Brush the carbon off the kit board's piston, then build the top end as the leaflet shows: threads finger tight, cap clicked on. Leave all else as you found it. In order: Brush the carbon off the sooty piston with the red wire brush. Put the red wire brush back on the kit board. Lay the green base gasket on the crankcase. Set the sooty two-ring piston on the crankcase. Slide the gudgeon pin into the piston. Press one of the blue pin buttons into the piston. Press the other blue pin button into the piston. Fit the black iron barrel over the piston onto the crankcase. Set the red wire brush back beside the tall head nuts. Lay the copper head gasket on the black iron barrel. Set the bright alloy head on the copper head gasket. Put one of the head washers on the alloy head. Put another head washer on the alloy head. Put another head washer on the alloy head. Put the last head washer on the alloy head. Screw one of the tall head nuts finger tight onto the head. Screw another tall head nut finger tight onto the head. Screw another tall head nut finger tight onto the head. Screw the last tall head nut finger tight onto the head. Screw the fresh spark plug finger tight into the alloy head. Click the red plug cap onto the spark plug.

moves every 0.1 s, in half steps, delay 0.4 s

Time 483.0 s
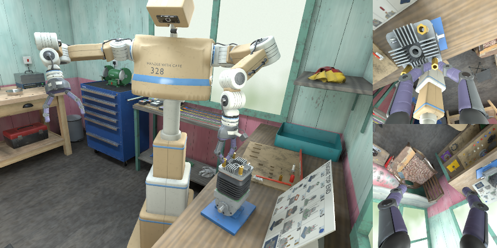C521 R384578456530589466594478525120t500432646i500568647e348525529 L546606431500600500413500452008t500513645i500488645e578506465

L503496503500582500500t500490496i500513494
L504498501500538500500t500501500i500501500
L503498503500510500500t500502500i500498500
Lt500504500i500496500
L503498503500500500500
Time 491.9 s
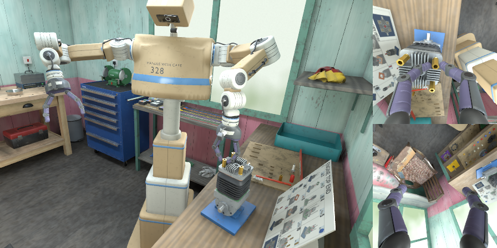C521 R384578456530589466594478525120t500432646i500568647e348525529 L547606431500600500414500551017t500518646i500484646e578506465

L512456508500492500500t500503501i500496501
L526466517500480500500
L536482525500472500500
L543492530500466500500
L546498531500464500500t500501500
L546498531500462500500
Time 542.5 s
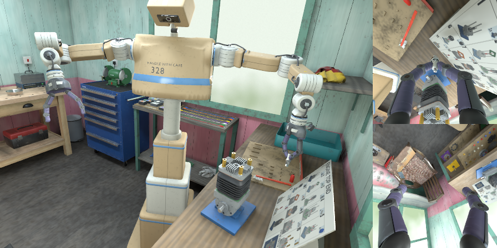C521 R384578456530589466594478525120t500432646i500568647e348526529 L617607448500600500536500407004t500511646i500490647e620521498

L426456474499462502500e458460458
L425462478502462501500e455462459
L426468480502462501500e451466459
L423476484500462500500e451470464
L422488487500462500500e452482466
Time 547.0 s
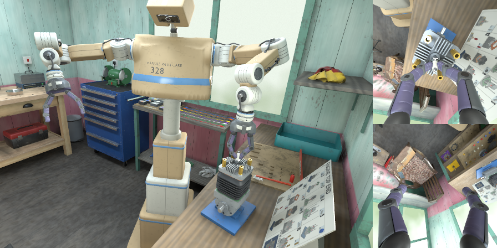C521 R384578456530589466594478525120t500432646i500568647e348526529 L559601432499600501599501484004t500511646i500490647e589507470

L501504503t500486493i500521490
L501508504499506497500
L501506504499542497500
L499504502500582500500
L499502502500602500500
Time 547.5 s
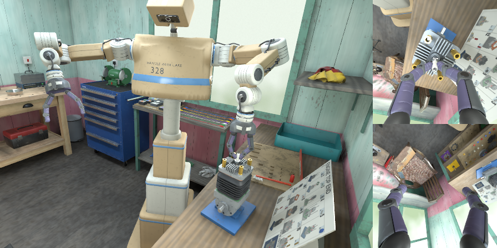C521 R384578456530589466594478525120t500432646i500568647e348526529 L559601432499600500599501484004t500511646i500490647e590507469

L501502503500606500500
L501504503500606500500e493506495
L501504503500606500500
L501502503500606500500e495510496
L501502503500606500500
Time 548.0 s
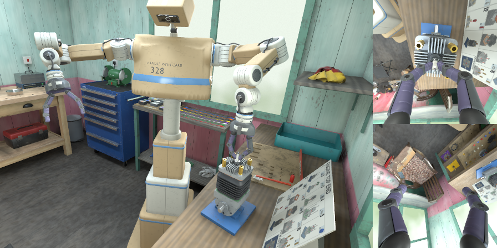C521 R384578456530589466594478525120t500432646i500568647e348526529 L559602432500600500579500438004t500511646i500490647e588506469

L501504503500606500500e498504499
L501502504500606500500
L501502504500606500500e497504497
L501504503500604500500
L501504503500608500500e493506495
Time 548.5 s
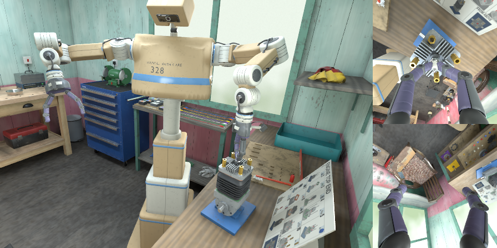C521 R384578456530589466594478525120t500432646i500568647e348525529 L559602432500600501493501400004t500511645i500490647e588506469

L501502504500604500500e500508500
L503502503500604500500
L503502503500606500500e495508496
L501504503500606500500
L503504503502600501500t500490496i500516493
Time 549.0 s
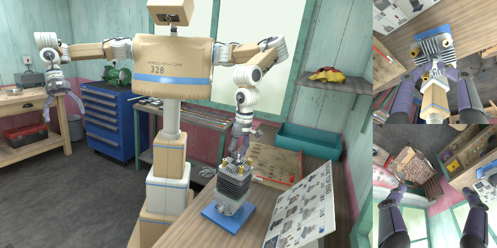C521 R384578456530589466594478525120t500432646i500568647e348525529 L559602432501600500413501451004t500510645i500490647e588505469

L503502503502562501500t500496499i500506498
Lt500501500i500499500
L503504503500504500500t500503500i500497500
Lt500505500i500495500
L503500503t500508500i500492500
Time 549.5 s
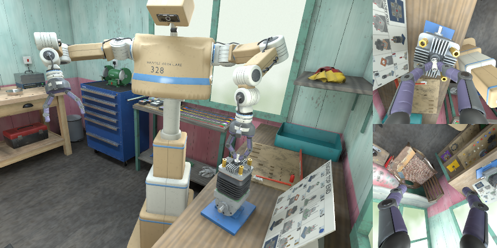C521 R384578457530589466594478525120t500432646i500568647e348525529 L559602432501600500410500543004t500511645i500490647e588505469

Lt500507500
Lt500503500i500496500
L501496504500494500500
L501498503500458500500
L501498503498418499500
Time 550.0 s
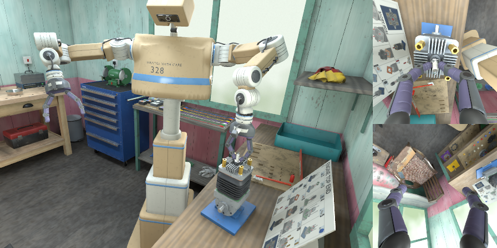C521 R384578456530589466594478525120t500432646i500568647e348525529 L559603432501600501415500552015t500516646i500485647e587505469

L503498503497400501500
L502498505499398502500
L503498503500396500500
L501498503500398500500
L501498503500396500500
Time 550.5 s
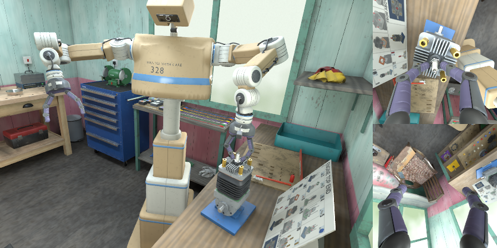C521 R384578456530589466594478525120t500432646i500568647e348525529 L559603432501600500403501523022t500519646i500481647e588506469

L501498504500398500500
L501498504500396500500e492504497
L501498503498396499500e491496497
L501498503498396499500
L501498503500398500500e497498497
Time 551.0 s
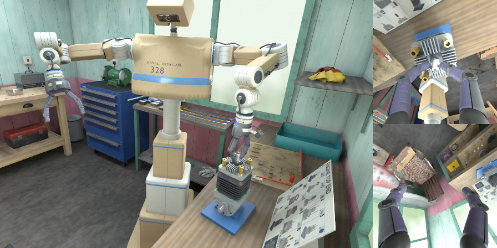C521 R384578456530589466594478525120t500432646i500568647e348525529 L559603432500600500426500433022t500519646i500481647e590511469

L501498503500398500500
L501496503500400500500e497496497
L501498503499400502500
L501498503498398499500e494506498
L503500503500396500500e491500497
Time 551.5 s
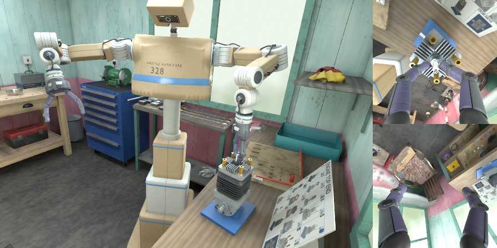C521 R384578456530589466594478525120t500432646i500568647e348525529 L559603432500600500515500401022t500519646i500481647e590511469

L501496503499398502500
L501496503500398500500e497496497
L503500503500398500500
L500498500498398499500e495498496
L501498503500396500500
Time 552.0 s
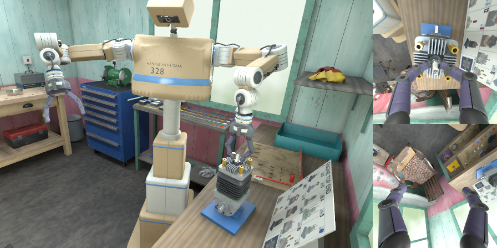C521 R384578456530589466594478525120t500432646i500568647e348526529 L559603432500600500590500456022t500519646i500481647e590512469

L501496503500396500500e497500497
L503498503500398500500e492494497
L501498503498396499500
L501498503497398501500e496500499
L503496503499396502500
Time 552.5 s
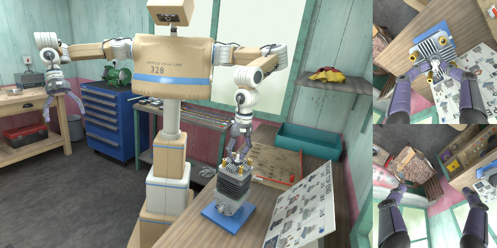C521 R384578456530589466594478525120t500432646i500568647e348525529 L559603432501600500587499549022t500519646i500481647e590512469

L503498503500404500500
L503500503500440500500
hold
hold
L501498504500500500500
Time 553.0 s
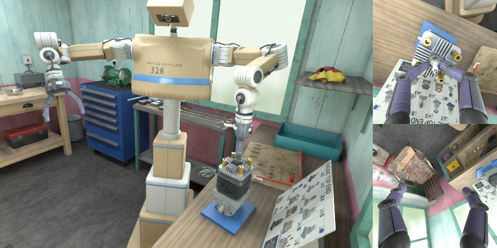C521 R384578456530589466594478525120t500432646i500568647e348525529 L559603432500600500509500600022t500519646i500481647e590511469

hold
hold
L502494501
Lt500496500i500506499
L504494501
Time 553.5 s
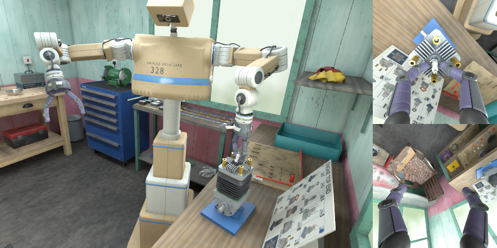C521 R384578456530589466594478525120t500432646i500568647e348525529 L559603432500600500482500598022t500519646i500481647e591513469

Lt500496500
Lt500496500i500505500
Lt500496500i500504500
Lt500496500i500504500
Lt500501500i500505500
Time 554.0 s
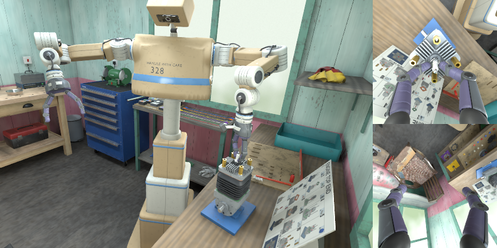C521 R384578456530589466594478525120t500432646i500568647e348525529 L559603432500600500482500598016t500516646i500484647e590513469

Lt500497499i500504499
Lt500492497i500511495
L501500503499500502500t500486494i500517491
L501498504497506501500t500485493i500519490
L501498503498542499500t500485493e492488497
L501498503500582500500t500486494i500519491
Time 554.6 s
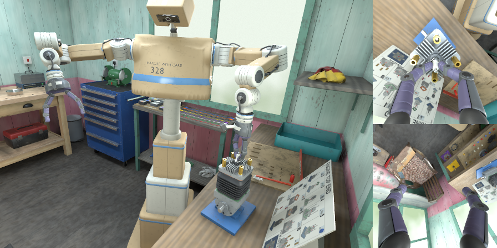C521 R384578456530589466594478525120t500432646i500568647e348525529 L559602432500600500482500598007t500514646i500490647e590513469

L501498503500600500500
L501498503500600500500
L501498503500604500500e489482496
L501498503500604500500
L501498503501604498500
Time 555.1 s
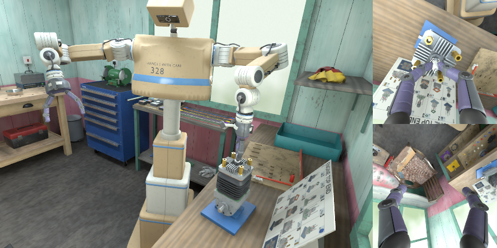C521 R384578456530589466594478525120t500432646i500568647e348526529 L559603432500600500523500597005t500512645i500490646e590511470

L501498503500600500500
L503498503500602500500
L503498503500602500500
L503498503500602500500e495508496
L503498503498602499500
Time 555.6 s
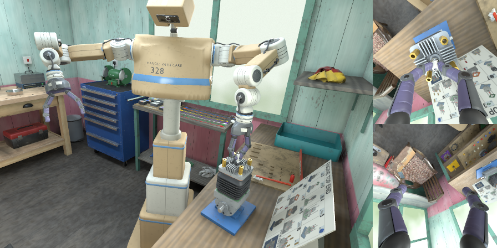C521 R384578456530589466594478525120t500432646i500568647e348526529 L559603432500600500593500536005t500512646i500490646e589507469

L503498503498602499500e498500499
L503498503500602500500
L503498503500602500500e493506495
L504498501500602500500
L504498501500602500500e496500499
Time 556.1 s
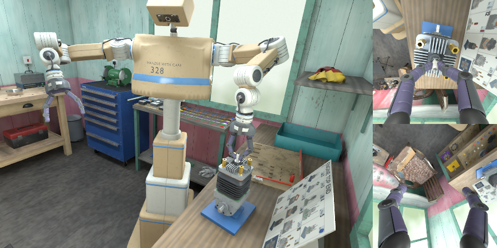C521 R384578456530589466594478525120t500432646i500568647e348525529 L559603432500600500583500444005t500511645i500490646e589506469

L503498503498602499500e498502499
L503498503498602499500i500520490
L504498501500604500500e493506495
L504498501500602500500
L504498501498600499500e495508496
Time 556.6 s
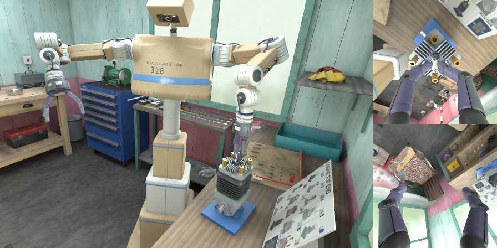C521 R384578457530589466594478525120t500432646i500568647e348526529 L559603432499600500503500400004t500511645i500490646e588505469

L502498501498602499500
L504498501500604500500e496500499
L504498501500602500500
L502498501500604500500e498502499
L502498501500604500500
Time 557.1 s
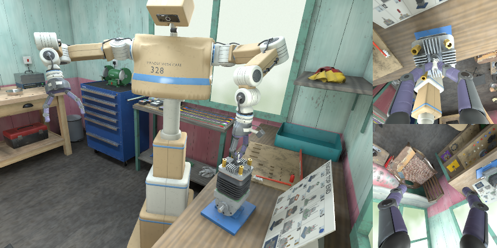C521 R384578456530589466594478525120t500432646i500568647e348525529 L559603432500600500419500441004t500511646i500490646e589506469

L502498501500596500500t500490496i500515493
L502498501500560500500t500497499i500505498
Lt500501500i500499500
L501498503499504502500t500503500i500497500
Lt500505500i500495500
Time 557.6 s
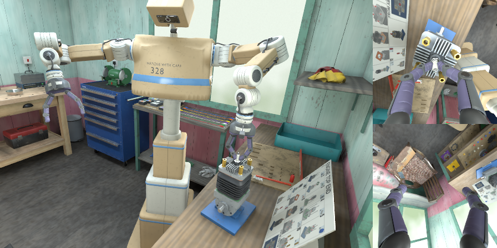C521 R384578456530589466594478525120t500432646i500568647e348526529 L559603432500600500405500532004t500511646i500490646e588505469

Lt500507500i500492500
L503498503t500504500
Li500496500
L501498503500492500500
L501498503500456500500
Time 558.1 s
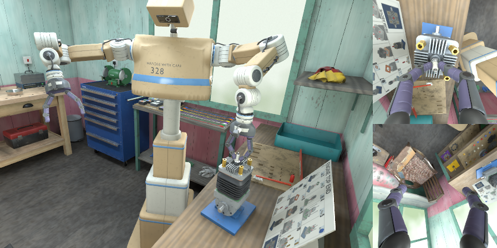C521 R384578456530589466594478525120t500432646i500568647e348526529 L559603432500600500413500549012t500516646i500487646e588504469

L501498503500418500500
L502498505500402500500
L502498505500398500500
L501498504500398500500
L501498503500400500500
